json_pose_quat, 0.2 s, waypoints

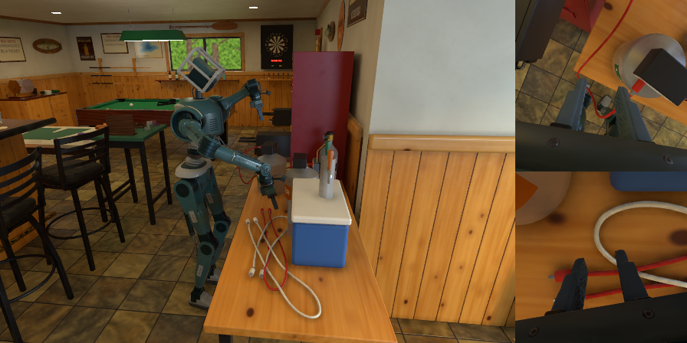R 511 -272 876, 28 10 -95, 33 -94 -1, 33. L 345 201 1221, 23 9 -97, 34 -94 0, 33. Base. Camera 735 -1687 1605, -20 91 -36, 98 21 -1
{"right": {"position": [0.511, -0.272, 0.876], "rotation": [0.028, -0.974, -0.165, -0.151], "gripper": 0.033}, "left": {"position": [0.345, 0.201, 1.221], "rotation": [0.023, -0.977, -0.171, -0.122], "gripper": 0.033}, "base": [0.000, 0.000, 0.000]}

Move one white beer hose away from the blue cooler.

{"right": {"position": [0.532, -0.261, 0.831], "rotation": [0.019, -0.984, -0.103, -0.146]}, "left": {"rotation": [0.023, -0.978, -0.169, -0.123]}}
